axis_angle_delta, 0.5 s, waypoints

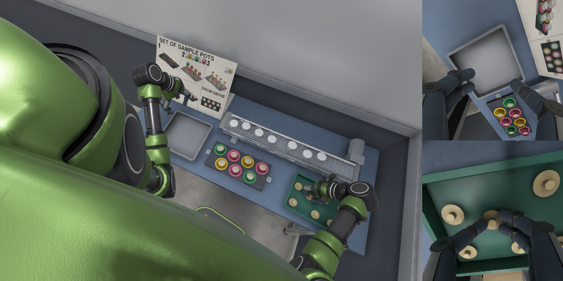R 452 -250 24, 0 0 -100, 0 -100 0, 15, tips 0 -16 144, 12 16 145, -12 16 145. L 426 431 202, -1 0 -100, 91 -42 0, 53, tips 0 35 145, 12 -34 147, -12 -35 146. Base. Camera 84 34 928, 36 23 -91, 55 -84 0

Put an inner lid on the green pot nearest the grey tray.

right position: -0.1 1.9 3.7; gripper: 0.0; thumb: 0.0 0.8 -0.3; index: 0.0 -0.5 -0.1; middle: 0.0 -0.6 -0.2
left position: 0.0 0.0 0.0; gripper: 5.3; thumb: 0.0 0.0 0.0; index: 0.0 -0.1 0.0; middle: 0.0 -0.1 0.0
base: 0.0 0.0 0.0
